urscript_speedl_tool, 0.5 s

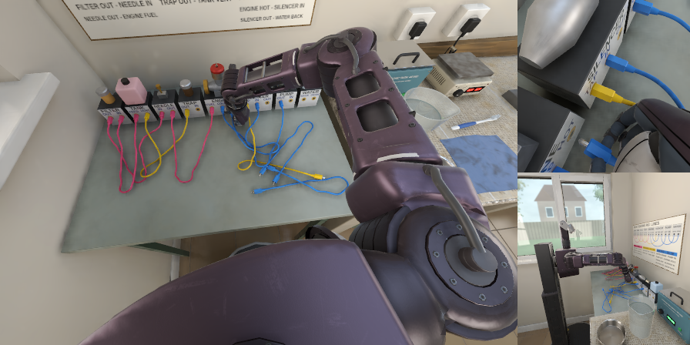R -100 498 495, -65 69 34, 75 66 10, 2, tips 16 28 90, 16 48 91, 6 38 53, -9 36 46, -19 35 43. Base. Head -19 62. Camera 525, 0 88 47, 100 0 0

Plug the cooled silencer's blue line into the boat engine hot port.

speedl(in_tool([0.007, 0.002, 0.003, 0.00, 0.02, 0.00]), a=5)
rq_move(255)
set_thumb([0.000, 0.000, 0.000])
set_index([0.000, 0.000, 0.000])
set_middle([0.000, 0.000, 0.000])
set_ring([0.000, 0.000, 0.000])
set_little([0.000, 0.000, 0.000])
set_base([0.000, 0.000, 0.000])
set_head([0.00, 0.00])
